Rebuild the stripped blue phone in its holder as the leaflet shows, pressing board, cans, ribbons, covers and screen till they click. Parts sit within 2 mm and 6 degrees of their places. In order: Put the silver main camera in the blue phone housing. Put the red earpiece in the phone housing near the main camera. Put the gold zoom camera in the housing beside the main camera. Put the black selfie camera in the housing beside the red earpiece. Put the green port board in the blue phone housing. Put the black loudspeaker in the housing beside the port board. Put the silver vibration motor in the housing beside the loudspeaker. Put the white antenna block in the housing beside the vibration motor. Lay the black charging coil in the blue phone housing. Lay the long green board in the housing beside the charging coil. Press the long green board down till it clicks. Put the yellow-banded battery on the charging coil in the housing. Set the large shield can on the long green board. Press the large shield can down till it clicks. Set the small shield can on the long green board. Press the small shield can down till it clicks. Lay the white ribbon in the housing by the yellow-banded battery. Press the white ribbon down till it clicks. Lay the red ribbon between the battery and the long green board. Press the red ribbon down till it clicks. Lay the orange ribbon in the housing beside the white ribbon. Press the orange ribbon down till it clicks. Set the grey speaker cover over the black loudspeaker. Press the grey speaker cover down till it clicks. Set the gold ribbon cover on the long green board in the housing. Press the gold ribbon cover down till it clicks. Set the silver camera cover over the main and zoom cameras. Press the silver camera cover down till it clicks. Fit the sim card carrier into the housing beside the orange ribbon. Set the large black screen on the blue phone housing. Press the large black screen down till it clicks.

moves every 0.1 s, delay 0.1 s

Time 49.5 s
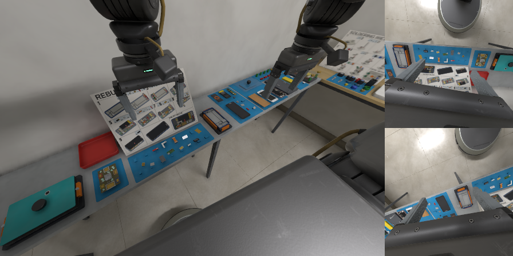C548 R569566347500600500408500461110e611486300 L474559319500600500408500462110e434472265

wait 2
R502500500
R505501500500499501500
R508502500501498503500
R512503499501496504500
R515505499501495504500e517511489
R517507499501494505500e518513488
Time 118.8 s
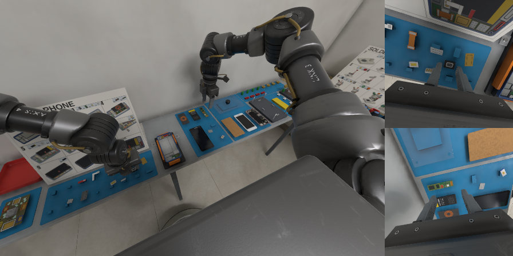C548 R519620399500600500542500409060e561530359 L431640314495600509589500545034e386535297

hold
L500501500498500499500
hold
hold
hold
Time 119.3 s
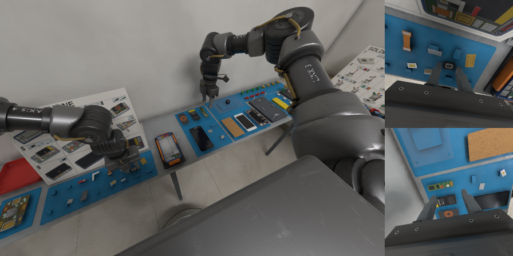C548 R519620399500600500542500409060e561530359 L431641314500600500590500544034e384536297

L499501501
L498502502
L498504501
L499505500e501501501
L500504500
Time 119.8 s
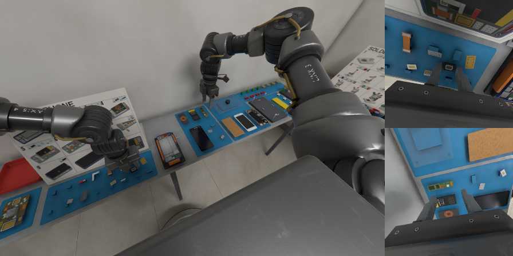C548 R519620399500600500542500409060e561530359 L430642315500600500590500545034e384537297

L501502500
L501501500
hold
hold
L500500500500500500492
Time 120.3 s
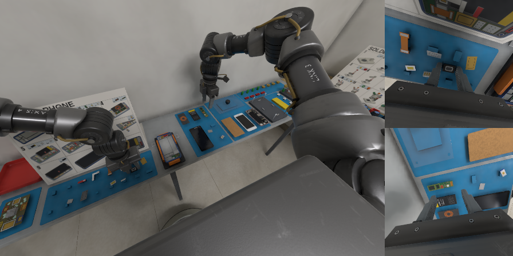C548 R519620399500600500542500409060e561530359 L431643315500600500590500545034e385537297

hold
hold
L500500500500500500497
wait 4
L500494499
L501488500
L505480501
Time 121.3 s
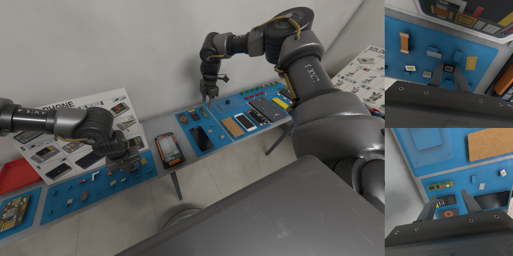C548 R519620399500600500542500409060e561530359 L431643315500600500590500545027e385537297

L512477503
L526482507500501500500
L541490511
L554497514500502500500e547499523
L561499516e554500523
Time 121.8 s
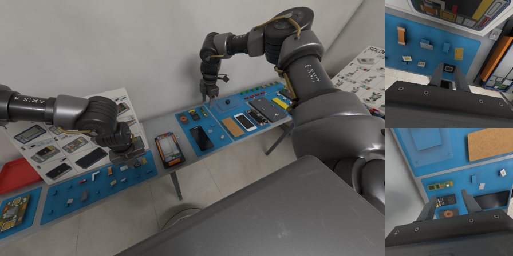C548 R519620399500600500542500409060e561530359 L442634318500600500590500544027e397531302

L561500516500501500500e554502520
L555500513500501499500e549504515
L541500510e537504510
L526500507
L512500503
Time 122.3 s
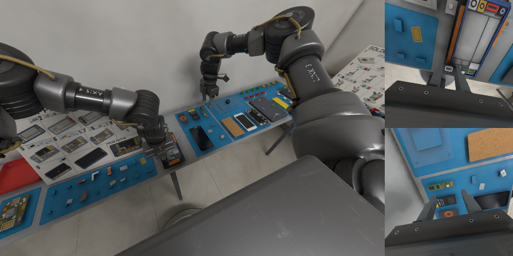C548 R519620399500600500542500409060e561530358 L467634324500600500591500542027e418532308

hold
hold
hold
hold
L500500501
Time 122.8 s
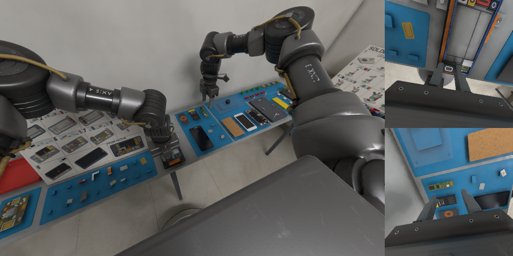C548 R519620399500600500542500409060e561530359 L470634324501600500591500542027e419532308

L500501501500501500500
L500502501
L500503500
L500503500
L500502499
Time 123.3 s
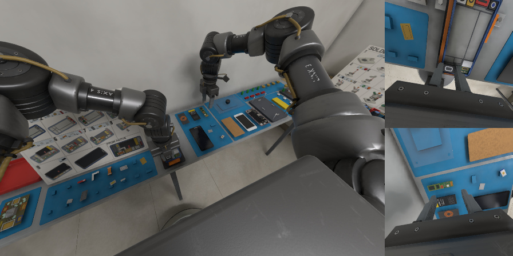C548 R519620399500600500542500409060e561530358 L470635324501600500591500541027e419533309

hold
hold
L500500500
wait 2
L500500500500500501505
hold
L500500500500500500500
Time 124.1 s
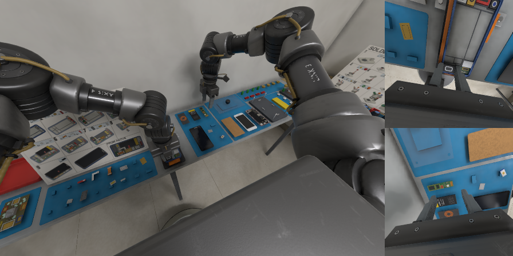C548 R519620399500600500542500409060e561530358 L470635324500600500591500541032e420533309

hold
hold
hold
hold
hold
hold
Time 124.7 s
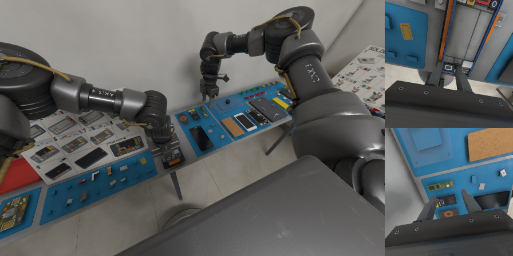C548 R519620399500600500542500409060e561530358 L470635324500600500591500541032e420533309

hold
L499496499500499500500
L497493498500497500488
L491493496500491500500
L483497493500484500500
L473499489500475500500
L464500485500467500500
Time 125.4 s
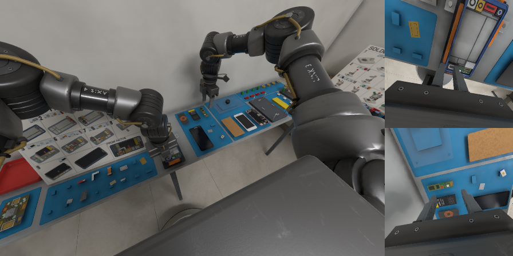C548 R519620399500600500542500409060e561530359 L465633322500600500584500554020e413532307

L459500482500461500500
L458500481500460500500e457501485
L457500481500459500500e459501483
L458500482499459500500e459501481
L457502482499459500500e460504479
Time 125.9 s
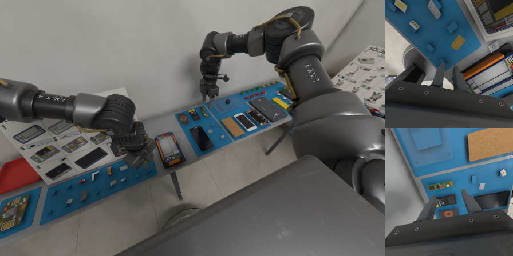C548 R519620399500600500542500409060e561530359 L448633315500600501540499591020e396533302

L457503482499460500500
L457506482500459500500
L458509482500459500500
L461513483500462501500
L466513485499467501500
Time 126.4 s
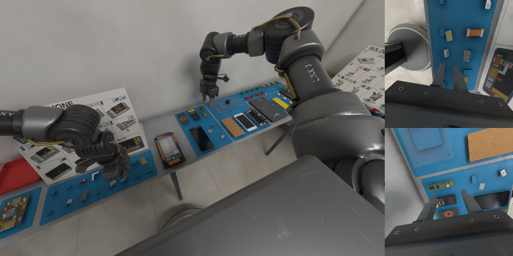C548 R519620399500600500542500409060e561530359 L425636306501600500466500594020e372538288

L475511489500475500500e480507482
L484507493500484500500
L492503497
L497500499
L500500500500500500500
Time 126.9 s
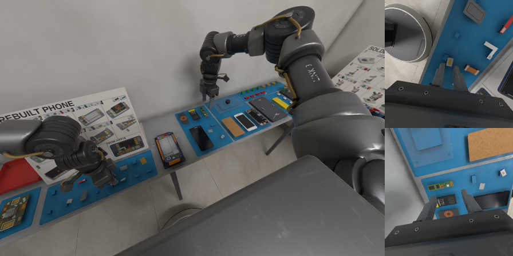C548 R519620399500600500542500409060e561530359 L415640302500600500439500579020e366540283

hold
hold
L500501499
L500503499
L500505499
L500507500
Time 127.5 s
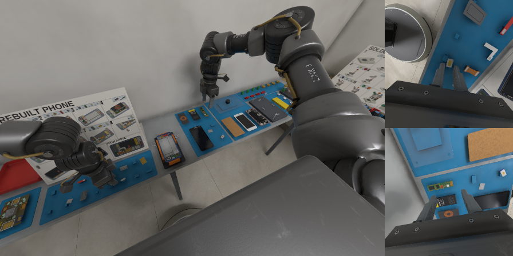C548 R519620399500600500542500409060e561530359 L415641302500600500438500579020e366541283

L500506500
L500504500
hold
hold
L500500500500500500491
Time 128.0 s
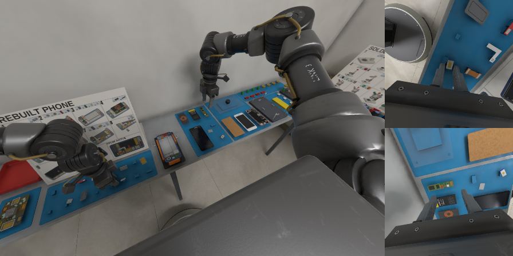C548 R519620399500600500542500409060e561530359 L415642302500600500438500579020e366542283

hold
hold
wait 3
L500494500
L502487501
L508479504500501500500
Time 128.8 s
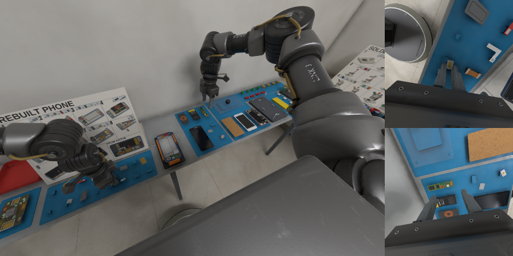C548 R519620399500600500542500409060e561530358 L415641302500600500438500579013e366541283

L518477508500502500500
L533482517500504500500
L547491524500506500500
L558498530500507500500e554497541
L563500532500508500500e560499540
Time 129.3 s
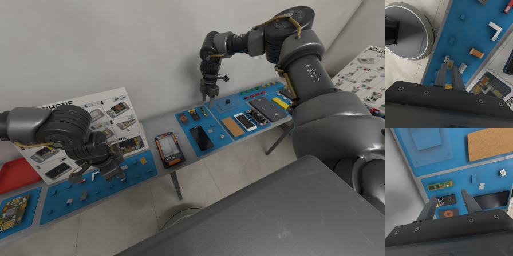C548 R519620399500600500542500409060e561530359 L426634308500600500442500582013e376536291

L564500533500508500500e561500535
L562500531500508500500e560504529
L559500530500507500500e560504524
L554500528500507500500e554502518
L541500521501505500500
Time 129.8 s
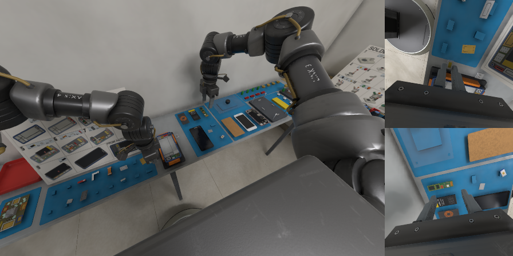C548 R519620399500600500542500409060e561530359 L457634323500600499454500589013e406537306

L527500514501503500500
L512499506
L503499502
hold
L500500500
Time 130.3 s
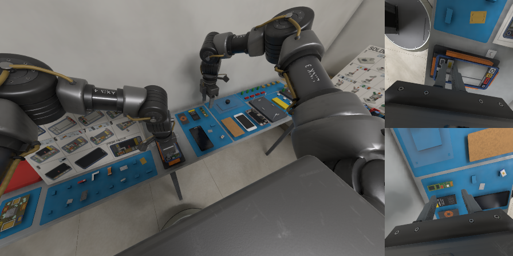C548 R519620399500600500542500409060e561530359 L469634329499600500458500591013e419537309

hold
hold
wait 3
L500501501
L501502501
L501504501
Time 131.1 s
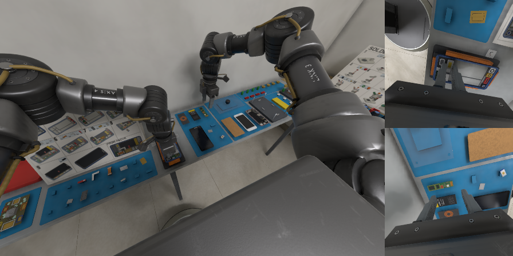C548 R519620399500600500542500409060e561530359 L470634329500600500458500591013e419538310

L500505500
L500504500
L500503500
hold
hold
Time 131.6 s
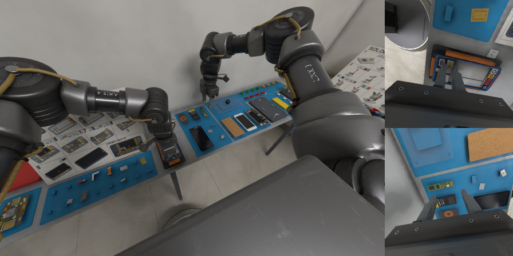C548 R519620399500600500542500409060e561530359 L470636329500600500458500591013e419539310

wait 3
L499500500500500499500
hold
hold
L500499499500500500505
hold
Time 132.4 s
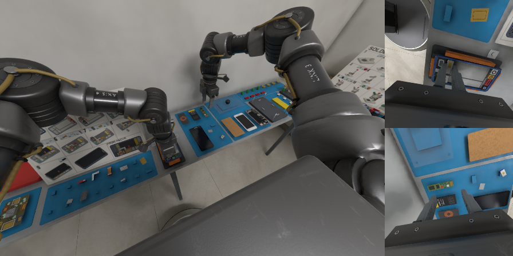C548 R519620399500600500542500409060e561530359 L470636329501600500458500591013e418539310

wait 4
L500500500
hold
hold
hold
L500495500
L499491499500501500506
L494489496500506500500
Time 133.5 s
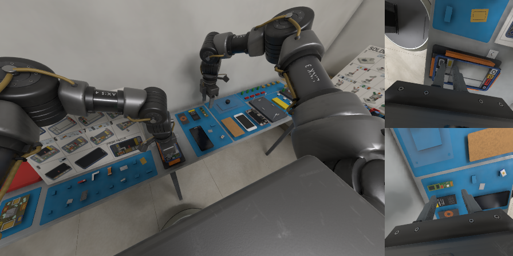C548 R519620399500600500542500409060e561530358 L469634329500600500458500591018e418538309

L487492492500512500500
L475495486500521500500
L466499481500530500500
L459503477500536500500e463490487
L456505475500539500500e460490484
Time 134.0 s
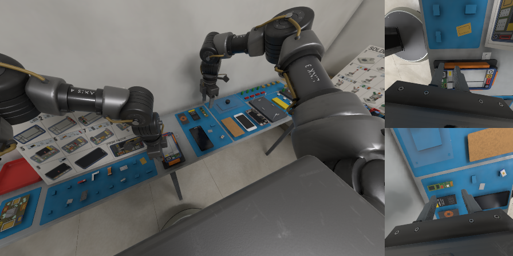C548 R519620399500600500542500409060e561530358 L459632323500600500489500599024e409535307

L455506474500540500500e459492482
L456507473500541500500
L455508474500541500500
L455508475500540500500
L459507476500538500500
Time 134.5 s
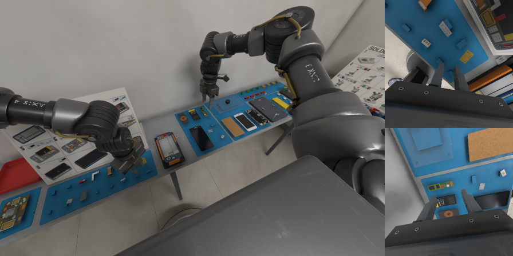C548 R519620399500600500542500409060e561530358 L435636310501600500560499580024e385532296

L465506479500533500500
L473505484500525501500e478499484
L482503490500516501500
L492501495500508500500
L498501498500503500500
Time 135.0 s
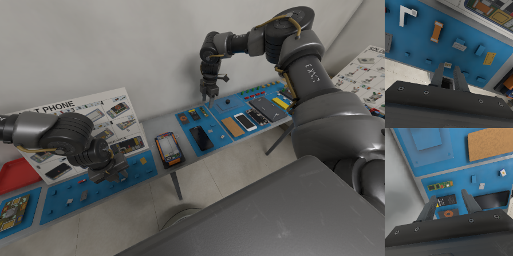C548 R519620399500600500542500409060e561530359 L423638304501600500585499553024e376532290

hold
L500500500
hold
hold
L500501500498501502500
L500503500497503504500
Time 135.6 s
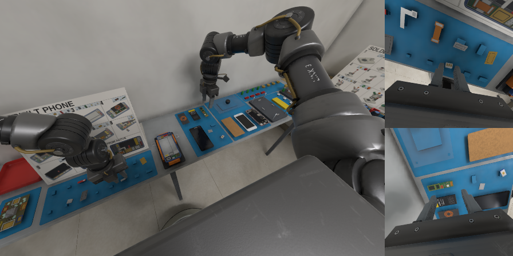C548 R519620399500600500542500409060e561530359 L423638303500600500585499552024e375532289

L501504500
L500505500499501502500
L499504500
L499503500
hold
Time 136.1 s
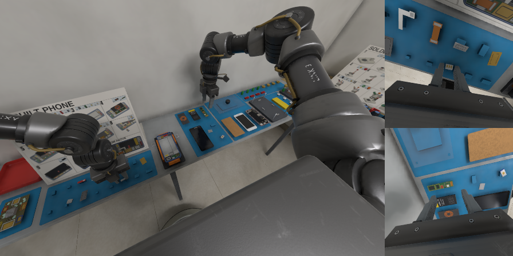C548 R519620399500600500542500409060e561530359 L423640303497600497587504550024e379534292

L501501500
L501500500500500500491
hold
hold
hold
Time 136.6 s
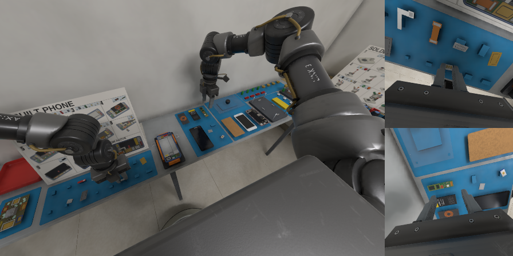C548 R519620399500600500542500409060e561530359 L423641303497600497587504550017e379534292

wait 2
L500497500
L500493500
L500488500502500501500
L499486501505500503500
L498491503512500507500
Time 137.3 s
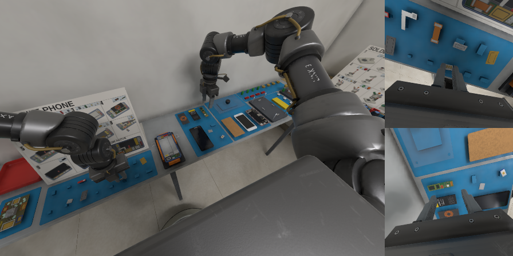C548 R519620399500600500542500409060e561530358 L423637303496600499587504550017e379532292

L497499505519500511500
L496507506525500515500e547505531
L496511507526500515500e567514539
L498511507522501512500
L500508505515501508500
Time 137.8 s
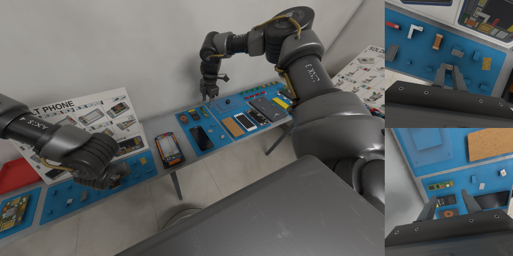C549 R519620399500600500542500409060e561530358 L421639306476590536586503551017e401533304

L500505502
L499504500
hold
L499501500500500500507
L500500500
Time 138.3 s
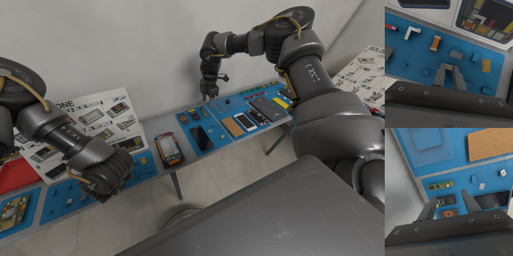C548 R519620399500600500542500409060e561530359 L421641307473587542586502551017e409537307

hold
hold
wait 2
L501499499
L502495498e511492501
L502491496e513485501
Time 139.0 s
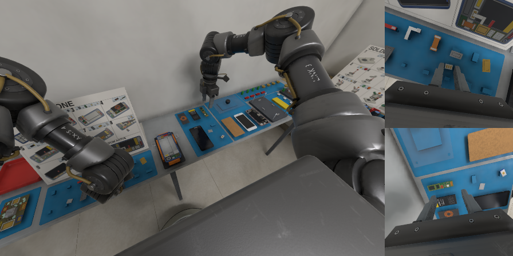C548 R519620399500600500542500409060e561530358 L422641307473587542586502551024e411536308

L501488497497499499500
L500490498493499496500
L498495501486499491500
L497502502480500486500
L498507503477500483500
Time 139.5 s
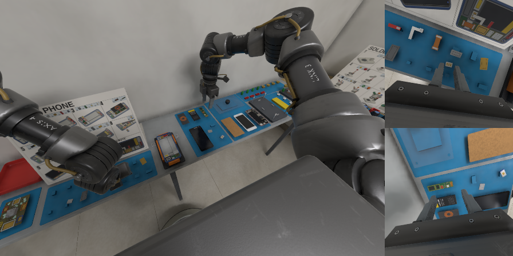C548 R519620399500600500542500409060e560530359 L421637306478593530585503552024e400530303

L499509503477500483500
L500507503482500487500
L501505502488500491500
hold
L500501500498499498500
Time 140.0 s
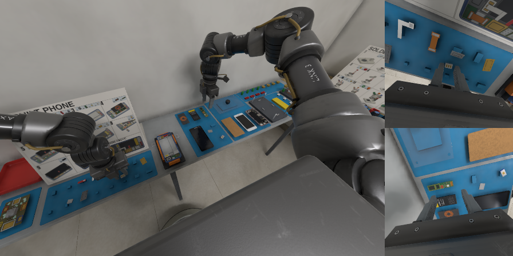C549 R519620399500600500542500409060e561530358 L421641307499600500586500551024e376534290

hold
hold
hold
L498501501
L497503501
L497504501500501500500
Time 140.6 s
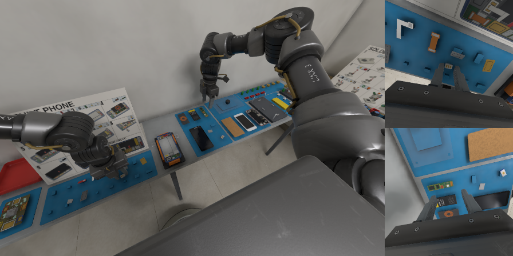C548 R519620399500600500542500409060e561530359 L420641308500600500585500552024e375534290

L499505501
L500504500
L500503500
Le498505499
L500501500
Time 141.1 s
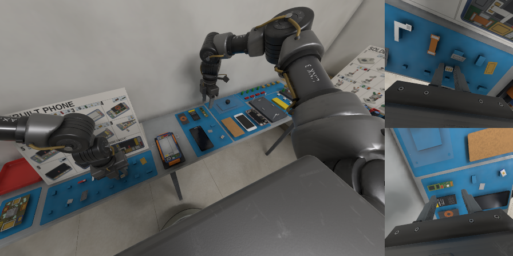C548 R519620399500600500542500409060e561530359 L420643308500600500586500551024e375536290

hold
hold
L501499500500500500491
hold
hold
hold
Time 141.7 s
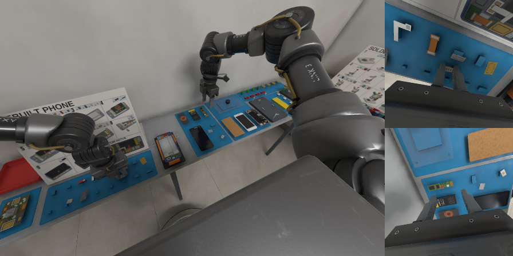C548 R519620399500600500542500409060e561530359 L420643308500600500586500551017e375536290

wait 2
L501495500
L503489501
L512481506
L523478511500501500500
L537482517500502500500
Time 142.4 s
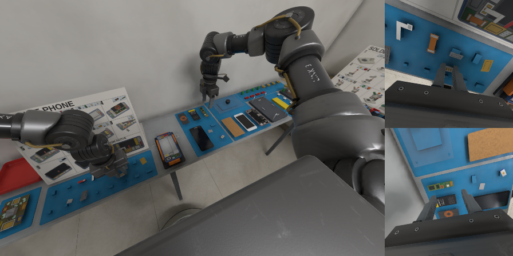C548 R519620399500600500542500409060e561530359 L423638309500600500586500551017e378532291

L549489522500503500500e544492527
L556496526500504500500e552498530
L557499527500504500500e555501528
L558500526500504500500
L557500526501503500500
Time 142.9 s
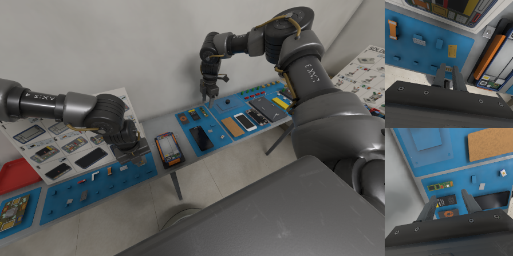C549 R519620399500600500542500409060e561530358 L448634320500600499589500546017e402530304

L553500525501503500500
L546500522501503500500
L534500516
L522500510
L510500504
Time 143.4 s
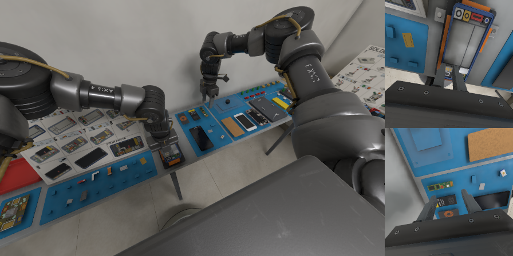C549 R519620399500600500542500409060e561530358 L470634330499600500591501542017e422533309

hold
hold
hold
hold
L500500501500501500500
hold
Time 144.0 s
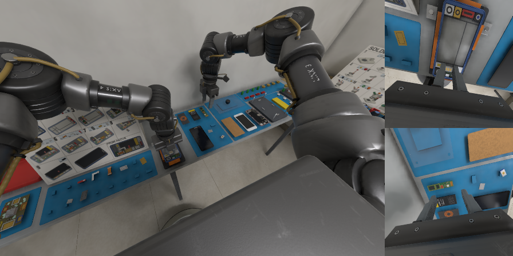C548 R519620399500600500542500409060e561530358 L472634331500600501591500542017e423534309

hold
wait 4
L499500499
L499502499
L500504499
L500505499499500499500
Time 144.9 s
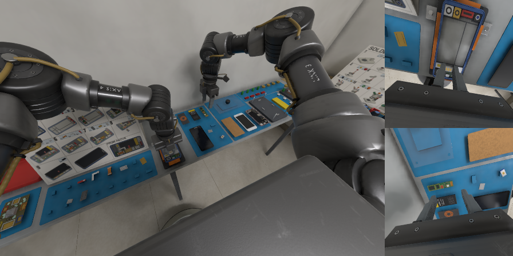C548 R519620399500600500542500409060e561530359 L472634331500600501591500541017e423534309

L500504499
L499503500500500500500
hold
hold
hold
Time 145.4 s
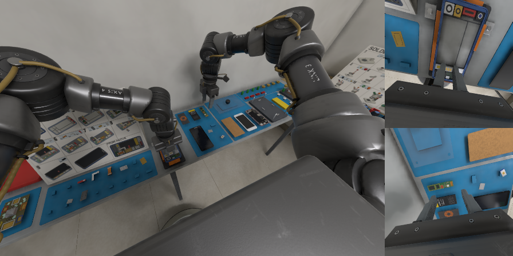C548 R519620399500600500542500409060e561530359 L472636331500600500591500541017e423535310

hold
hold
L501500500
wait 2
L500500500500500500505
hold
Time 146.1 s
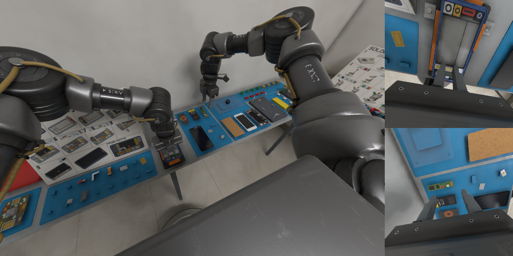C548 R519620399500600500542500409060e561530358 L472636331500600500591500541018e423535310

hold
hold
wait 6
R494500499500500500539 L500495499
R487501497 L498488499
R474505494 L492476496500501500500e492479494
